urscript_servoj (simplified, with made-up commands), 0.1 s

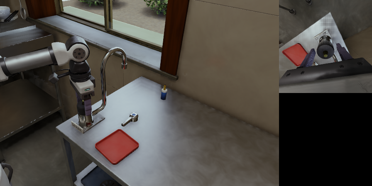R joints -92 99 78 111 77 99 169, 606 257 89, -1 0 -100, 19 98 0, 71. Torso joints 532. Base. Camera 306 -305 584, 60 56 -57, 71 -70 5
servoj([-1.5972, 1.7213, 1.3569, 1.9422, 1.3462, 1.7199, 2.9549])
rq_move(91)
set_torso([0.532])
set_base([0.000, 0.000, 0.0000])

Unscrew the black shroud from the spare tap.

servoj([-1.5974, 1.7166, 1.3623, 1.9445, 1.3525, 1.7155, 2.9536])
set_base([0.000, 0.000, -0.0002])
